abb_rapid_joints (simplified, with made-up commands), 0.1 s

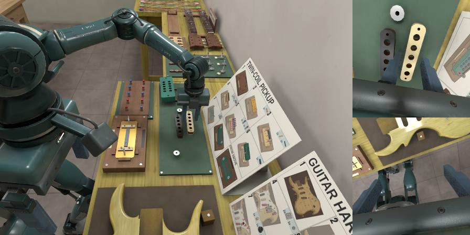R joints 146 48 -112 105 -50 102 -126, 364 -220 1163, 0 0 -100, 0 -100 0, 110. L joints 102 36 -114 74 -76 77 -49, 561 246 894, 0 0 -100, 99 11 0, 35. Torso joints 343. Base. Camera 525 -386 1471, -2 73 -68, 100 7 5
T_ROB_R: MoveAbsJ [145.6,47.9,-111.7,105.0,-50.2,101.8,-125.9], v10, fine, tool0;
T_ROB_R: g_MoveTo 110.0;
T_ROB_L: MoveAbsJ [102.1,35.9,-114.1,74.0,-75.6,76.7,-49.3], v10, fine, tool0;
T_ROB_L: g_MoveTo 34.7;
Set_torso [343.5];
Set_base [0.0,0.0,0.0];

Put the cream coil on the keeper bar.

T_ROB_L: MoveAbsJ [101.4,35.9,-114.3,74.0,-76.0,75.9,-49.2], v30, fine, tool0;
Set_base [0.0,0.1,0.0];
